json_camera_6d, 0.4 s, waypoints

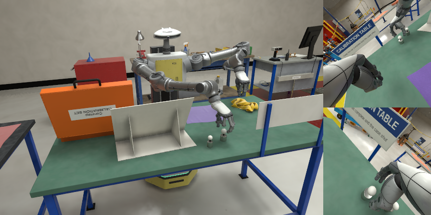R 339 108 1145, 4 92 38, 52 30 -80, 60, tips 12 13 134, 25 89 135, 6 89 135, -11 43 71. L 519 -89 1396, 5 93 38, -20 -36 91, 0, tips 18 -46 134, 26 -56 136, 7 -55 134, -11 -45 65. Base. Camera 630, -5 -93 -38
{"right": {"position": [0.339, 0.108, 1.145], "rotation": [0.851, -0.233, 0.470, 0.523, 0.301, -0.797], "gripper": 0.060, "thumb": [0.012, 0.013, 0.134], "index": [0.025, 0.089, 0.135], "middle": [0.006, 0.089, 0.135], "ring": [-0.011, 0.043, 0.071]}, "left": {"position": [0.519, -0.089, 1.396], "rotation": [-0.978, 0.117, -0.172, -0.204, -0.360, 0.911], "gripper": 0.000, "thumb": [0.018, -0.046, 0.134], "index": [0.026, -0.056, 0.136], "middle": [0.007, -0.055, 0.134], "ring": [-0.011, -0.045, 0.065]}, "base": [0.000, 0.000, 0.000]}

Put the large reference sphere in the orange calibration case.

{"right": {"position": [0.340, 0.127, 1.153], "rotation": [0.851, -0.232, 0.471, 0.523, 0.299, -0.798], "gripper": 0.047, "thumb": [0.014, 0.019, 0.134], "index": [0.025, 0.080, 0.135], "middle": [0.006, 0.081, 0.135], "ring": [-0.011, 0.043, 0.071]}, "left": {"position": [0.519, -0.089, 1.396], "rotation": [-0.978, 0.117, -0.172, -0.204, -0.360, 0.911], "gripper": 0.000, "thumb": [0.018, -0.049, 0.133], "index": [0.026, -0.053, 0.135], "middle": [0.007, -0.055, 0.135], "ring": [-0.011, -0.044, 0.065]}, "base": [0.000, 0.000, 0.000]}
